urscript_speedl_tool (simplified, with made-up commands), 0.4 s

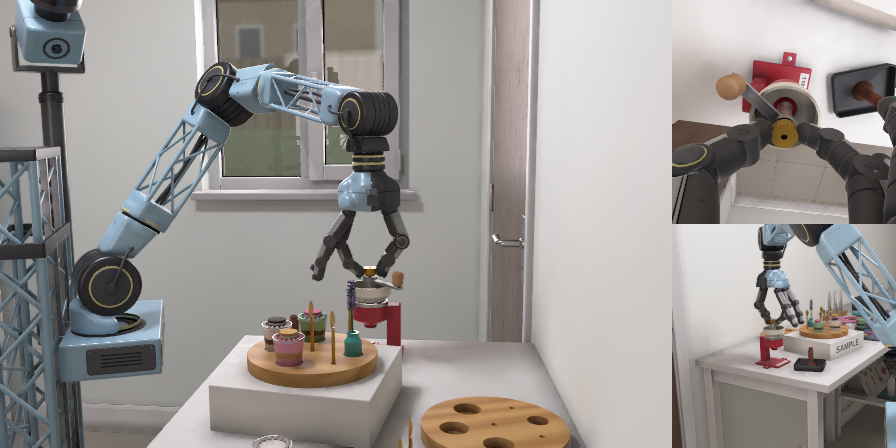R 60 247 1224, 1 100 1, -100 1 4, 19, tips 0 -22 175, 30 94 177, 0 20 177, -30 101 174. Camera 417, 0 14 99, 100 1 0

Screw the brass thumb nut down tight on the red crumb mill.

speedl(in_tool([0.000, 0.000, -0.003, 0.00, 0.00, 0.07]), a=5)
rq_move(220)
set_thumb([0.000, -0.055, 0.021])
set_index([0.000, 0.000, 0.000])
set_middle([0.000, 0.078, 0.036])
set_ring([0.000, -0.008, 0.008])
